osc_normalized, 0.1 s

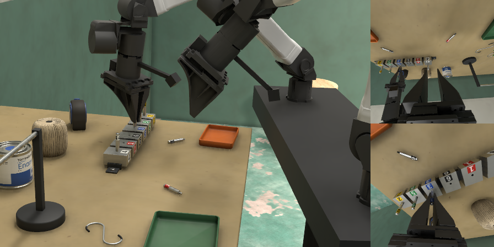R 487 -98 58, 12 -11 -99, 68 73 0, 7. L 359 99 143, 62 -9 -78, 14 99 0, 24. Camera 419 1121 461, -4 -95 -32, -100 2 4

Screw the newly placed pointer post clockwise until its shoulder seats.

[0.005, 0.003, 0.000, 0.001, -0.001, -0.334, 1.00, 0.000, 0.000, 0.000, 0.000, 0.000, 0.000, 0.37]
